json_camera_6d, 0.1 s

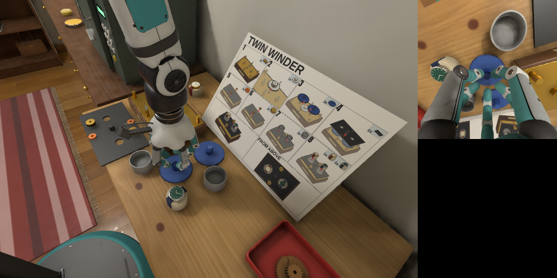R -89 48 545, -5 65 76, 61 -58 54, 32, tips 0 -24 147, 23 -8 146, 14 19 147, -14 19 146, -23 -7 147. Camera 505, 5 -65 -76
{"arm": {"position": [-0.089, 0.048, 0.545], "rotation": [-0.792, -0.488, 0.367, 0.609, -0.579, 0.542], "gripper": 0.032, "thumb": [0.000, -0.024, 0.147], "index": [0.023, -0.008, 0.146], "middle": [0.014, 0.019, 0.147], "ring": [-0.014, 0.019, 0.146], "little": [-0.023, -0.007, 0.147]}}

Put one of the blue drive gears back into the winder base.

{"arm": {"position": [-0.089, 0.060, 0.559], "rotation": [-0.792, -0.489, 0.367, 0.609, -0.579, 0.542], "gripper": 0.031, "thumb": [0.000, -0.024, 0.147], "index": [0.023, -0.008, 0.146], "middle": [0.014, 0.019, 0.146], "ring": [-0.014, 0.020, 0.146], "little": [-0.023, -0.007, 0.146]}}
